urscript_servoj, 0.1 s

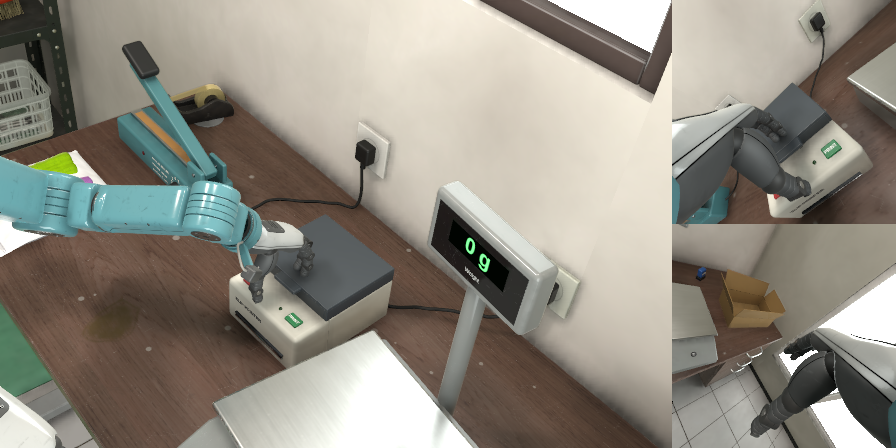R joints 121 13 -83 103 79 -97 89, 449 9 428, 0 0 -100, 100 0 0, 96, tips 15 -12 123, 21 106 124, 4 106 125. L joints -5 40 25 114 9 -93 59, 359 575 124, 2 4 -100, -35 -94 -5, 73, tips 15 -2 124, 21 -91 125, 4 -91 124. Torso joints 312. Camera 771 -192 1016, -30 69 -66, 89 46 8
servoj([2.1180, 0.2253, -1.4427, 1.8004, 1.3786, -1.6936, 1.5495]) # right
rq_move(0) # right
set_thumb([0.015, -0.012, 0.123]) # right
set_index([0.021, 0.106, 0.124]) # right
set_middle([0.004, 0.106, 0.125]) # right
servoj([-0.0958, 0.7008, 0.4418, 1.9881, 0.1647, -1.6282, 1.0360]) # left
rq_move(60) # left
set_thumb([0.015, -0.002, 0.124]) # left
set_index([0.021, -0.091, 0.125]) # left
set_middle([0.004, -0.091, 0.124]) # left
set_torso([0.312])

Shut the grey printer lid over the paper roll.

servoj([2.1200, 0.2241, -1.4414, 1.7982, 1.3799, -1.6948, 1.5483]) # right
servoj([-0.0765, 0.7165, 0.4636, 1.9937, 0.2197, -1.6811, 1.0115]) # left
rq_move(13) # left
set_thumb([0.015, 0.008, 0.124]) # left
set_index([0.022, -0.104, 0.125]) # left
set_middle([0.006, -0.102, 0.126]) # left
